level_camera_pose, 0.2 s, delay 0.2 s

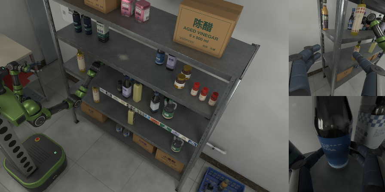R -223 1424 1719, 70 31 64, 68 0 -74, 55, tips 0 -37 145, 12 35 146, -12 35 146. L -859 1466 1619, 90 9 42, 42 0 -91, 82, tips 0 50 145, 12 -49 147, -12 -49 146. Base. Camera 2442, 6 74 67, 100 -8 0
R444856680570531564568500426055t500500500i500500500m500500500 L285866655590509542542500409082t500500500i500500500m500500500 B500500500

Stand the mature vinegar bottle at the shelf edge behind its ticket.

R444853679570531564568500426040t500539485i500466490m500466490 L285866655590509542542500409081m500499500
